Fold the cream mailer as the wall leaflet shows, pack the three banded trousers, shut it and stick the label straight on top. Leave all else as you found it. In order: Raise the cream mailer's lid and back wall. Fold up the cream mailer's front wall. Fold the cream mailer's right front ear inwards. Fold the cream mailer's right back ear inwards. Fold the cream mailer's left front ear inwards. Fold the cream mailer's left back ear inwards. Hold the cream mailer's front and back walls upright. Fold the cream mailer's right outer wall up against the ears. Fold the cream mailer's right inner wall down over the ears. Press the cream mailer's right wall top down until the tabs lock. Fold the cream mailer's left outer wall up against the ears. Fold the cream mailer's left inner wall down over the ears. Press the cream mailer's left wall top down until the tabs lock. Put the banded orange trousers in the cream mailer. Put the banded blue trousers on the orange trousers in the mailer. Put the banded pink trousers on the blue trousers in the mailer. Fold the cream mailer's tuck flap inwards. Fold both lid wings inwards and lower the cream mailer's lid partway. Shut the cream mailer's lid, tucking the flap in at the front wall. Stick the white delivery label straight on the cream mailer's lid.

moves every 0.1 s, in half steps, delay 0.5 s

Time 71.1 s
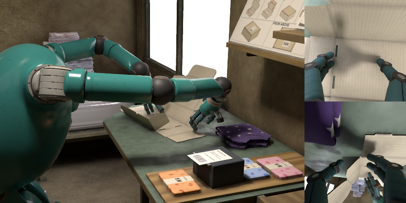C516 R551642634477582553415509449055t500463646i512536647m488536647e507586558 L505645675530592523552504415104t500561645i512441647m488440647e438571715

R460484491514464477500t500514496i500490498m500490498
R465486507520456466500t500524492i500483495m500482495 Lt500497501
R467492521521456461500t500525491i500482495m500482495
R468498535518472468500t500525490i500479494m500479494
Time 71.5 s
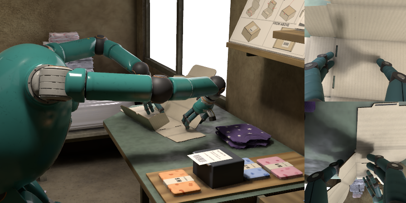C516 R543642639471582550415502447050t500466645i512533646m488533646e507585556 L505645675530593523552504415104t500561645i512441647m488440647e438571715

R469500549516492477500t500517494i500485496m500482495
R473496560513504485500t500511498i500491499 L493526503m500501500
R492506556507516493500t500504501i500493500m500482495
R504516550504520499500t500504501i500493499m500488497e499496529 Lm500501500
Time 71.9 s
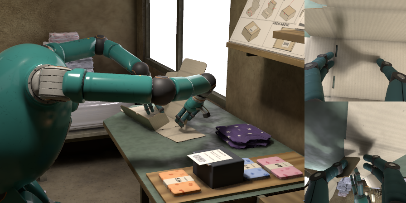C516 R534639638475582551435525428020t500483641i512520643m488520643e508584546 L505645675530593523552504415104t500561645i512441647m488440647e438571715

R502514542505520503500i500492498m500492499 Lt500499501
R504512532503518506500t500507498i500491497m500491498
R506512523501514506500t500485508i500509505m500509505
R505508513m500509504
